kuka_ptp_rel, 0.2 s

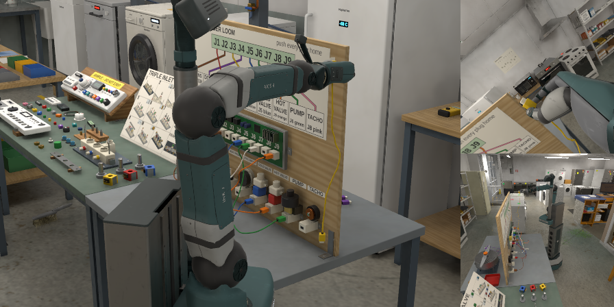R joints -68 -16 112 4 86, 224 506 611, -27 95 -18, 96 26 -5, 5, tips 16 32 124, 16 60 125, 7 45 63. Torso joints 668. Base. Camera 411 -1249 995, -24 91 -33, 97 25 -1

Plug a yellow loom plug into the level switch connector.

PTP_REL {A1 0.03, A2 0.07, A3 -0.03, A4 -0.03, A5 0.01}
GRIP(0.0)
SET_base({forward -10.4, left 0.0, turn_left -0.56})
